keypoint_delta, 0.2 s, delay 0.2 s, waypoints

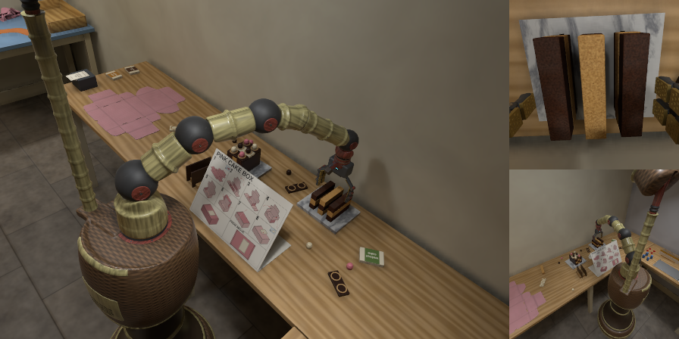R 412 1113 1172, 0 100 0, -68 0 73, 132. Base. Camera 1222, 4 65 76, 100 -7 0

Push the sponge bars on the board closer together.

R501543501500501499499501498 B500499500
